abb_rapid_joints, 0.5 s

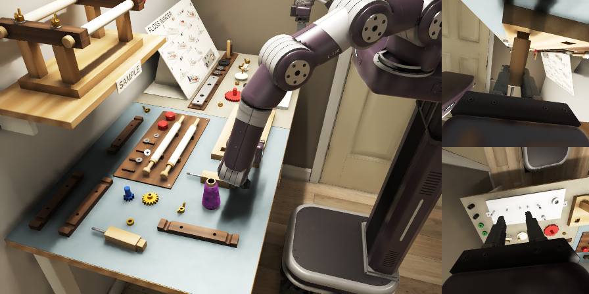R joints 27 28 18 126 -3 8 -24, 313 -318 199, -1 0 -100, -1 100 0, 42. L joints 34 87 16 63 -128 -84 12, 391 201 92, -2 -97 -25, 100 -2 0, 27. Torso joints 826. Base. Camera 278 1011 700, 19 -76 -63, -97 -25 1
T_ROB_R: MoveAbsJ [26.8,28.4,18.4,125.9,-3.0,7.6,-24.1], vmax, fine, tool0;
T_ROB_R: g_MoveTo 42.4;
T_ROB_L: MoveAbsJ [34.3,87.4,15.5,62.8,-127.7,-84.2,11.7], vmax, fine, tool0;
T_ROB_L: g_MoveTo 27.3;
Set_torso [826.4];
Set_base [0.0,0.0,0.0];

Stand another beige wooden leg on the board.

T_ROB_R: MoveAbsJ [26.6,28.4,18.3,125.8,-3.2,7.8,-23.8], vmax, fine, tool0;
T_ROB_L: MoveAbsJ [34.3,91.3,14.4,59.2,-127.8,-84.2,12.5], vmax, fine, tool0;
T_ROB_L: g_MoveTo 0.3;
